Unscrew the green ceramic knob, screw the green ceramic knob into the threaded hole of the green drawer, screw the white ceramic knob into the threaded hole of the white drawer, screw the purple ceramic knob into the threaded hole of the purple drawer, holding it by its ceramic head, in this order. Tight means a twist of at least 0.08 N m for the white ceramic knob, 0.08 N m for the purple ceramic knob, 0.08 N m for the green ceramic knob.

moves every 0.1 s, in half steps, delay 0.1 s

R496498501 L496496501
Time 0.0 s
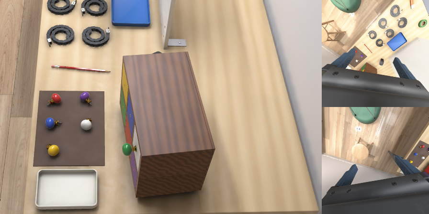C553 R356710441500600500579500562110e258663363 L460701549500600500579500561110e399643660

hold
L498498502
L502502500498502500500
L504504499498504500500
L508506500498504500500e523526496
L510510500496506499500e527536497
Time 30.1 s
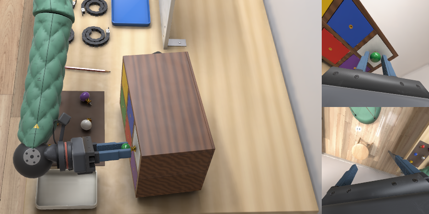C553 R356710441500600500579500562110e258663363 L511766418598500518516458411036e451710522

L496492499616500521500
L496496501614500523500e486462456
L496494501590500518500
L496494499557500511489
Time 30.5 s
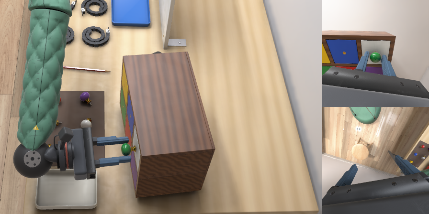C553 R356710441500600500579500562110e258663363 L511766418598500518517535408036e450699517

L498496502510498502500
L498498502469498494500
L498498502425500487500e500544500
L498498502396500481500
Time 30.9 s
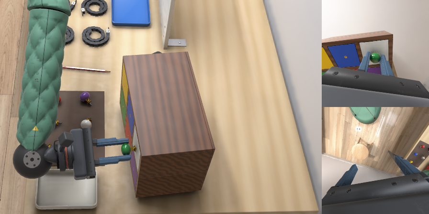C553 R356710441500600500579500562110e258663363 L511766417598500518518518403029e450701518

L498498502384500479500
L498498502380500478500
L498498500380500478500e498568512
L498498500384500479500
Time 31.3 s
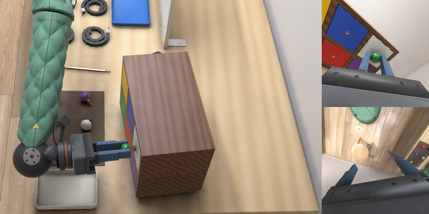C553 R356710441500600500579500562110e258663363 L511766418598500518514436424029e451713524

L498498498382500478500e493564505
L498498498380500478500
L498496498382500478500e489562504
L498496498378502478500
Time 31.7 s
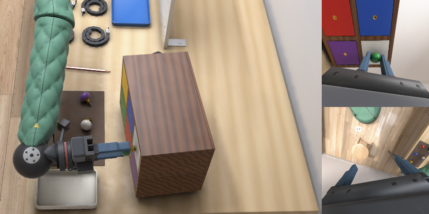C553 R356710441500600500579500562110e258663363 L511766418598500519500400499029e451725528

L498496498380502478500e486564499
L498496498382502478500
L498494498380502478500e483562495
L498494500380502478500
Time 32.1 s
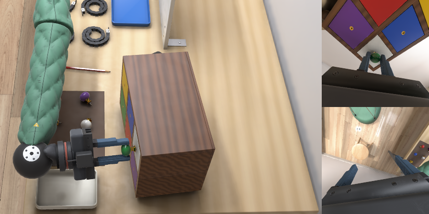C553 R356710441500600500579500562110e258663363 L511766418598500519486435575029e449737531

L498494500378502478500e481560494
L498494500380500478500
L498494500382500478500e476558489
L498494500390500478500
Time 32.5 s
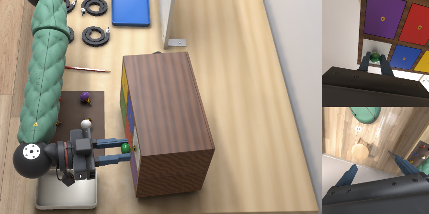C553 R356710441500600500579500562110e258663363 L511766418598501518482508598029e447746533

L500494500431500486500
L500494502473500495500
hold
hold
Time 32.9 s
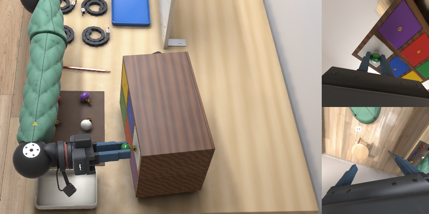C553 R356710441500600500579500562110e258663363 L511766418598501518484549586029e444753533

L500494500549500508510e505476483
L500494500596500517507
L500494502618500522500e515448478
L498496502620500522500
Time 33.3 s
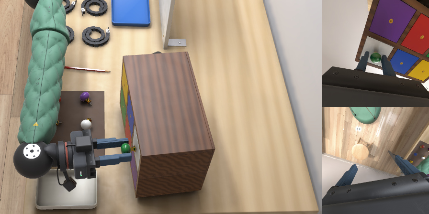C553 R356710441500600500579500562110e258663363 L511766418598500518482494598036e447745533

L496494501618500522500e509452475
L496496499616500521500
L498494500616500521500e506450471
L496496501618500524500
